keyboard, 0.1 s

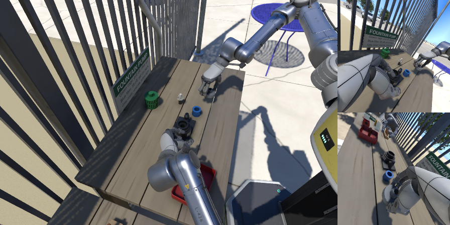R 202 652 736, 0 100 0, -84 0 -54, 50, tips 13 16 134, 26 83 135, 7 83 136, -11 46 60. L 60 604 426, 68 53 51, 61 -1 -79, 20, tips 14 -26 134, 16 -76 136, 7 -47 80, -11 -44 71. Camera 729, -1 74 67, 100 1 0

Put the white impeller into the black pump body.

R> x15 L> a3 w23 q2 x1
